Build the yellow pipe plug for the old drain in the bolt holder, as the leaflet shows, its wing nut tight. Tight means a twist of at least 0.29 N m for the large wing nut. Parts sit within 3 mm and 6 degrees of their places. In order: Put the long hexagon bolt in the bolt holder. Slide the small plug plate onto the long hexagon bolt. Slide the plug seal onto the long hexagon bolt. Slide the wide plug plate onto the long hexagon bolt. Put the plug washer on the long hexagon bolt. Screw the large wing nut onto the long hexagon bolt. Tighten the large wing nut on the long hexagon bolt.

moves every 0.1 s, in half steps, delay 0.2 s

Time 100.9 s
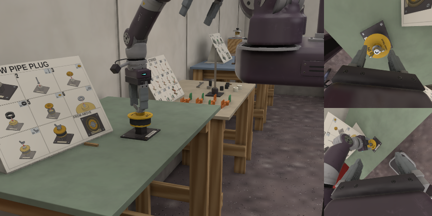C515 R527504552459590514582529549094e604412525 L477574547500600500439500579061e510474504

L502498499497388502500
L500498497497388500500
L500498497497386500460
L500498497498386501460
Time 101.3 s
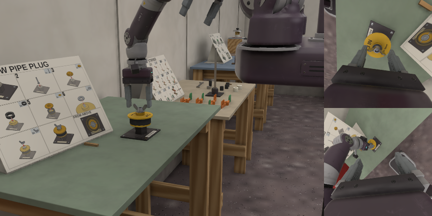C515 R527504552459590514582529549094e605412525 L477574547500600500400500498061e510474504

L502498499498394501460
L505500496500434500490
L503498498500478500488
L500498497500506500500
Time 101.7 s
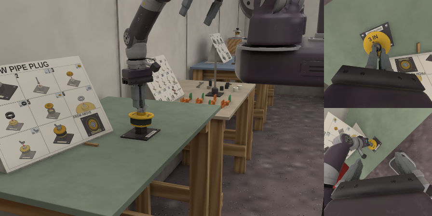C515 R527504552459590514582529549094e604412525 L477574548500600500423500436012e510474504

L500498497500516500500
L500498497500514500500
hold
hold
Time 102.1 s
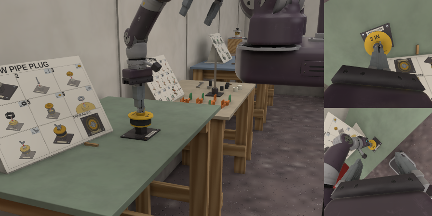C515 R527504552459590514582529549094e604412525 L477574547500600500421500438002e510474504

hold
hold
L500498497501522502500
L500498497503546500500
L500498497502554499500
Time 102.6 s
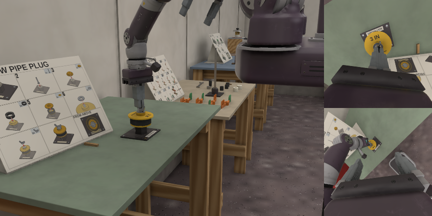C515 R527504552459590514582529549094e604412525 L477574548500600500419500441002e510474504

L500498497500554500500
L500498497501556502500
L500498497501552502500
L500498497501532502500
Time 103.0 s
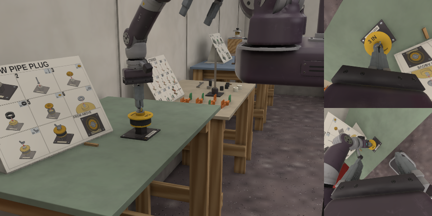C515 R527504552459590514582529549094e604412525 L477574548501600500403501477002e510474504

hold
hold
hold
L499498496500524500500
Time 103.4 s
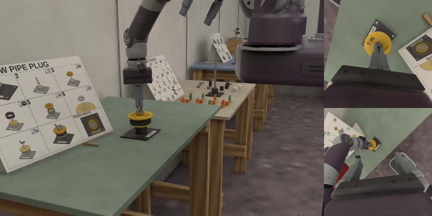C515 R527504552459590514582529549094e604412525 L477574548501600500400501496002e510474504

L499498496500546500500
L499500496501554502500
L499500496501556502500
L499500496501558502500
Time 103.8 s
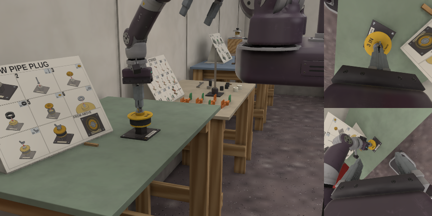C515 R527504552459590514582529549094e604412525 L477574548501600500401501517002e510474504

L498500497501552502500
L498500497500532503500
L498500497500514503500
hold
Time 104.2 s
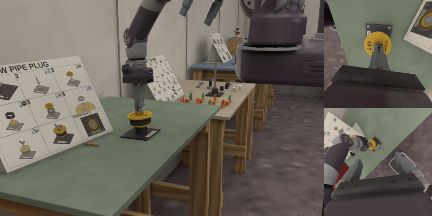C515 R527504552459590514582529549094e604412525 L477574548501600500415501552002e510474504

hold
L498500497500522500500
L498500497501544502500
L498500497501556502500
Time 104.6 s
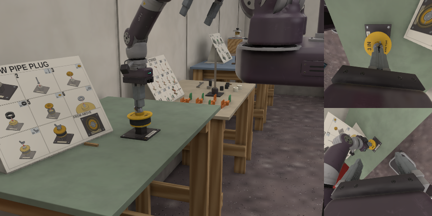C515 R527504552459590514582529549094e604412525 L477574548501600500419501559002e510475504

L498500497501556502500
L498500497501556502500
L498500497502552503500
L498500497501534502500
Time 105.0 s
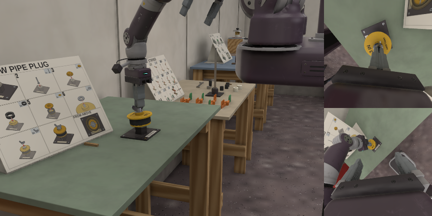C515 R527504552459590514582529549094e604412525 L477574548501600500445501583002e510475504

L498500497500514503500
hold
hold
L496500498501522502500
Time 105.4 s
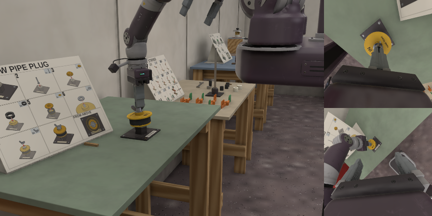C515 R527504552459590514582529549094e604412525 L477574547501600500463501593002e510475504

L496500498501544502500
L496500498501554502500
L496502498502556503500
L496502498502558503500
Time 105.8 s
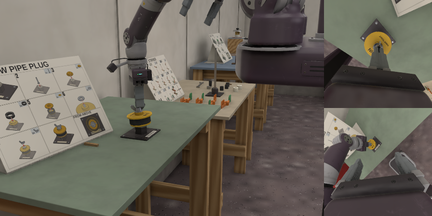C515 R527504552459590514582529549094e604412525 L477574547502600500482501598002e510475504

L496502498502552503500
L497502500501534502500
hold
hold
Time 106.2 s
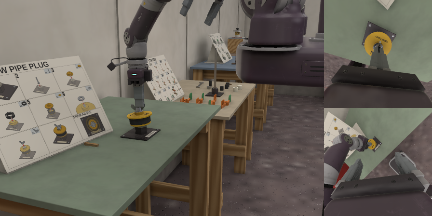C515 R527504552459590514582529549094e604412525 L478574547501600500520500598002e510474504

hold
L497502500502520503500
L497502500502540503500
L497502500501548502500
